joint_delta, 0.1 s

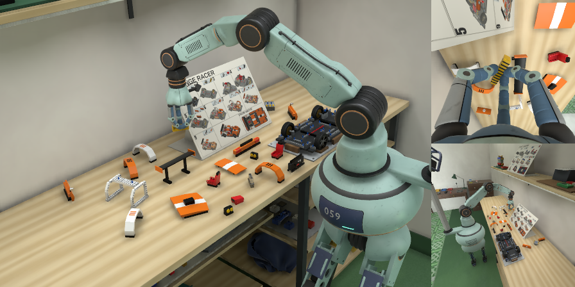R joints 80 48 69 9 62 -139, 94 -620 159, -1 -1 -100, 57 82 -1, 5, tips 0 -17 146, 6 5 144, -5 5 145. Torso joints 261. Base. Camera 1217 626 928, -64 -62 -45, -67 74 -5

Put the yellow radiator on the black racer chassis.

R547457585500469493505t500520490i479487484m521485482 B500500500
